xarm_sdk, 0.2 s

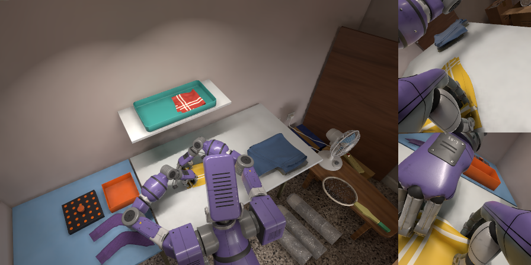R 613 30 16, -6 0 -100, 5 100 0, 33, tips 15 22 124, 21 70 125, 4 71 125, -12 67 122. L 507 38 16, 1 -4 -100, -9 100 -5, 25, tips 15 -28 123, 21 -67 125, 4 -70 125, -12 -66 122. Base. Camera -250 219 1329, 64 -21 -74, -35 -94 -3
right.set_servo_cartesian([612.6, 30.0, 16.1, -180.0, -3.5, 177.1])
right.set_gripper_position(294)
right.move_thumb(15.2, 22.4, 123.9)
right.move_index(20.9, 70.4, 124.6)
right.move_middle(3.9, 70.9, 124.8)
right.move_ring(-12.1, 66.9, 121.7)
left.set_servo_cartesian([506.8, 38.1, 16.5, -177.4, 0.3, -174.9])
left.set_gripper_position(221)
left.move_thumb(15.4, -28.5, 123.5)
left.move_index(20.9, -67.1, 124.6)
left.move_middle(4.1, -69.7, 125.0)
left.move_ring(-12.2, -65.5, 121.6)
base.move(0.0, 0.0, 0.0)

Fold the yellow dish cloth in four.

right.set_servo_cartesian([612.3, 30.5, 16.1, -180.0, -3.5, 177.1])
right.set_gripper_position(298)
right.move_thumb(15.2, 21.9, 123.7)
right.move_index(20.9, 70.9, 124.5)
right.move_middle(3.9, 70.1, 124.7)
right.move_ring(-12.1, 65.5, 121.7)
left.set_servo_cartesian([506.9, 38.3, 16.5, -177.4, 0.3, -175.0])
left.set_gripper_position(238)
left.move_thumb(15.3, -25.9, 124.4)
left.move_index(20.9, -68.0, 125.6)
left.move_middle(4.1, -68.3, 125.0)
left.move_ring(-12.2, -63.2, 121.6)
base.move(-0.2, 0.1, 0.0)
